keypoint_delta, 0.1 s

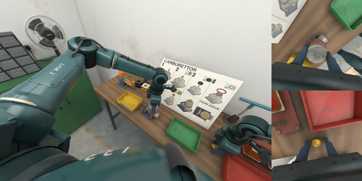R 393 505 142, 0 100 0, -65 0 -76, 45. L 104 430 331, 1 100 0, -19 0 -98, 56. Base. Camera 525, 0 68 74, 100 0 0

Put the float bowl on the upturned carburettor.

R500500500484500481516500519 L500500500496499482503500517 B500500500
